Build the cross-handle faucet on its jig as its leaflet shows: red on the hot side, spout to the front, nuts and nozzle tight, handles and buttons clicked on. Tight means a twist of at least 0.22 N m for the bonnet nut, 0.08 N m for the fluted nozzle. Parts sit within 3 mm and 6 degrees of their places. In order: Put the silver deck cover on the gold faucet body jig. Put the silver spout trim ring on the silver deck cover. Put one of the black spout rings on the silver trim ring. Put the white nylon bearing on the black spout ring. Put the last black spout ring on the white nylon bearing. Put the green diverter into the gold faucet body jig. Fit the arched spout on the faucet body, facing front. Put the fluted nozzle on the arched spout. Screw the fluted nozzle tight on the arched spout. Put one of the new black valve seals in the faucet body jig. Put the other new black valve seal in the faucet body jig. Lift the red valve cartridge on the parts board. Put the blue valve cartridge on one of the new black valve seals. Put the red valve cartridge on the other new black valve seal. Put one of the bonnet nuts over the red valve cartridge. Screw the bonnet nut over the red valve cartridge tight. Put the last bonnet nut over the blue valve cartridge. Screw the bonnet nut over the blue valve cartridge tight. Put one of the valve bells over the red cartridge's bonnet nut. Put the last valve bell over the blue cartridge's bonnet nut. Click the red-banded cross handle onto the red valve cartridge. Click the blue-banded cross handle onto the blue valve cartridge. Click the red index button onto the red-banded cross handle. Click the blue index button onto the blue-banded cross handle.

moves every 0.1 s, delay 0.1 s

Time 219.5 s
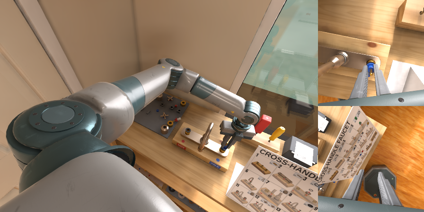C548 R622603250500600500478501402040e647536168 L585674339500600500597500477016e508584370 E547548

hold
hold
hold
L499500500500499500515
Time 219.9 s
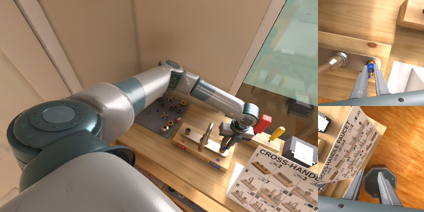C548 R622603250500600500478501402040e647536168 L585676339500600500597500477016e508585369 E547548

L499500500500500500510
hold
hold
hold
